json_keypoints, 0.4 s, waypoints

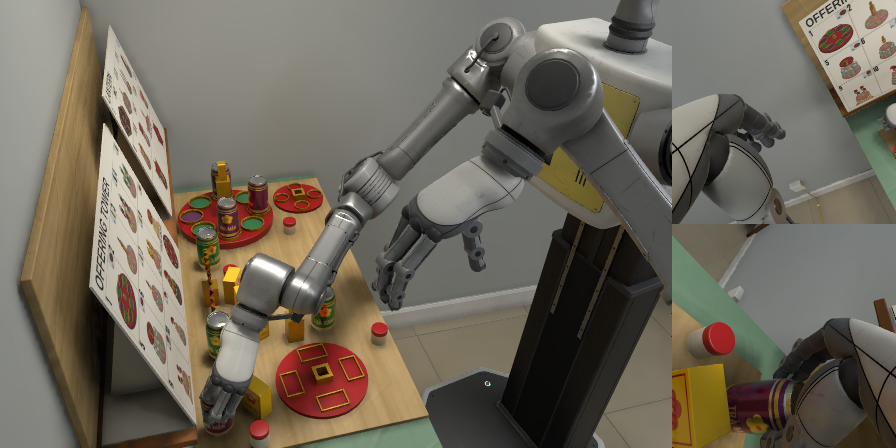R 781 -16 89, 43 -20 -88, 42 91 0, 49, tips 13 16 134, 26 81 136, 6 81 135, -11 43 71. L 572 241 515, 0 0 -100, -100 0 0, 104, tips 9 10 133, 25 -112 135, 7 -113 135, -11 -113 131. Base. Camera 907 649 948, -37 -72 -59, -90 43 4
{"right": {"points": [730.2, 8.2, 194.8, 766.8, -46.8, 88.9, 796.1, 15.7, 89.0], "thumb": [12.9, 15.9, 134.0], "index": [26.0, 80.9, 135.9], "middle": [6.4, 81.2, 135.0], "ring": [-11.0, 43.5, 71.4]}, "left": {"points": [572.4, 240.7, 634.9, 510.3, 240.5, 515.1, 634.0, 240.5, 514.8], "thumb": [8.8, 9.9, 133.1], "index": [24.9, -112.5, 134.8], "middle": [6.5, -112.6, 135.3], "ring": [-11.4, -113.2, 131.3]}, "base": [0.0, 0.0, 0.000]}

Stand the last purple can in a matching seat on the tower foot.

{"right": {"points": [728.9, 7.8, 200.3, 769.3, -39.1, 94.4, 790.9, 7.0, 94.5], "thumb": [15.3, 39.2, 129.7], "index": [24.6, 71.3, 133.3], "middle": [6.4, 69.6, 132.2], "ring": [-11.0, 43.5, 66.1]}, "left": {"points": [572.4, 240.6, 634.9, 510.4, 240.6, 515.0, 634.1, 240.5, 514.8]}}
